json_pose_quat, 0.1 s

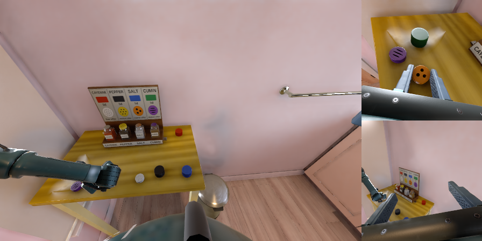R 300 -256 1367, 67 74 -7, 72 -63 28, 110. L 341 409 925, 26 72 -65, 94 -34 0, 36. Base. Camera 115 8 1443, 78 8 -62, 10 -100 0
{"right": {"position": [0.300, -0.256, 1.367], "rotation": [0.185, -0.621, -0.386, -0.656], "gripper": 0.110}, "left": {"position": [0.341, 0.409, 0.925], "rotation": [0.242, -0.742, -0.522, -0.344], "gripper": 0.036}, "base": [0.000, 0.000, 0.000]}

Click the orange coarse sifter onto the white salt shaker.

{"right": {"position": [0.300, -0.256, 1.368]}, "left": {"position": [0.354, 0.402, 0.954], "rotation": [0.235, -0.751, -0.509, -0.349], "gripper": 0.026}}
